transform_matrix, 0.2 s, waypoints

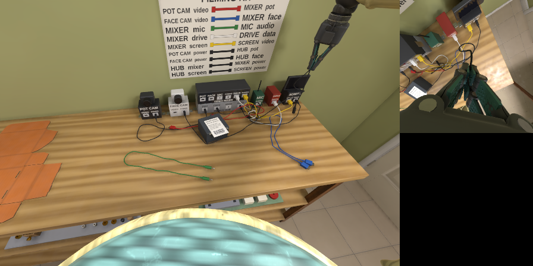R 813 -436 324, 0 1 -100, -59 -81 -1, 3. Base. Head 3 48. Camera 129 3 634, 67 3 -75, 5 -100 0
matrix: 0.810 -0.587 0.005 0.813 -0.587 -0.810 0.005 -0.436 0.001 -0.007 -1.000 0.324; gripper: 0.003
base: 0.000 0.000 0.000
head: 0.051 0.841

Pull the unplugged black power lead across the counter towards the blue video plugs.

matrix: 0.834 -0.551 0.005 0.811 -0.551 -0.834 -0.002 -0.442 0.005 -0.001 -1.000 0.348; gripper: 0.000
base: 0.000 0.000 0.001
head: 0.050 0.838
